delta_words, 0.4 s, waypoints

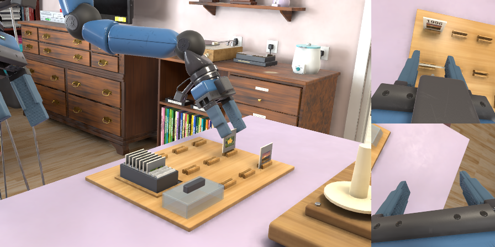R -222 170 560, 48 81 -34, -15 -30 -94, 94. L 120 300 940, 47 78 -40, -65 1 -76, 49. Camera 378, 1 30 95, 100 -4 0

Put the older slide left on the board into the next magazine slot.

R right 0 L left 90 up 24 near 109 tipaway 4 tipright 3 close 4
